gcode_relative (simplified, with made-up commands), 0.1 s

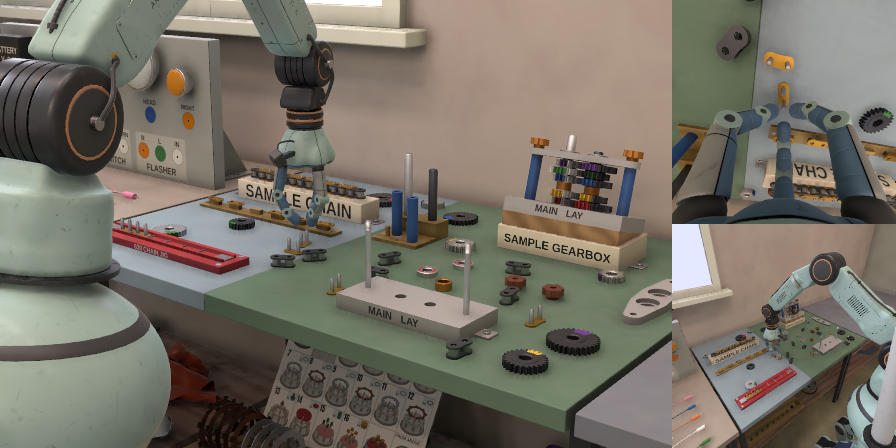R 520 126 47, 0 1 -100, 29 96 1, 16, tips 0 -15 146, 14 8 146, -14 8 146. Base. Camera -628 -909 480, 73 62 -28, 64 -77 -1

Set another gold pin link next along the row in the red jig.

G91 G1 X-0.6 Y0.1 Z-7.1 A0.0 B0.0 C0.0 S15.6
